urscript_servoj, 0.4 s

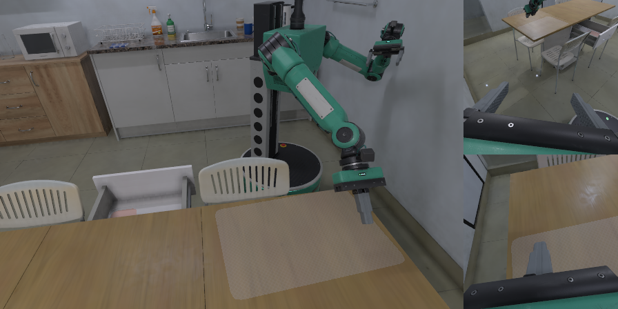R joints -53 124 8 59 -80 25 49, 674 -835 845, 50 -50 -70, -70 -71 1, 0. L joints 57 28 -34 122 -91 77 -17, 482 5 1001, 8 -86 -51, -99 0 -15, 110. Torso joints 465. Camera 715 -1384 1347, -53 65 -54, 79 61 -5
servoj([-0.9232, 2.1650, 0.1366, 1.0286, -1.3960, 0.4349, 0.8598]) # right
rq_move(255) # right
servoj([0.9936, 0.4929, -0.5941, 2.1379, -1.5901, 1.3480, -0.2979]) # left
rq_move(0) # left
set_torso([0.465])

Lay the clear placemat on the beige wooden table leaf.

servoj([-0.7714, 2.0820, 0.0554, 0.9925, -1.4113, 0.4967, 0.8161]) # right
rq_move(254) # right
servoj([0.9937, 0.4924, -0.5948, 2.1368, -1.5907, 1.3481, -0.2985]) # left
